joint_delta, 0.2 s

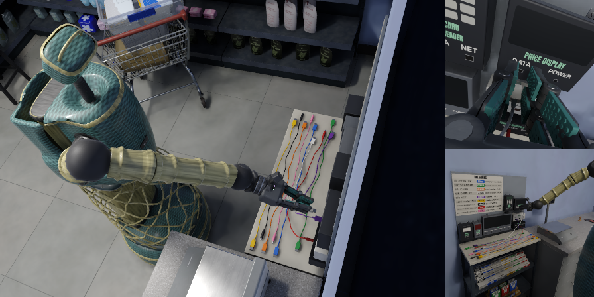R joints 144 16 23 109 29 40 135, 923 -143 297, 95 -1 -32, -1 -100 0, 15. Torso joints 653. Base. Camera 1036 -681 1503, -31 46 -83, 92 35 -15

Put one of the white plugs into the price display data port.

R485494500470498489498485 B500500500
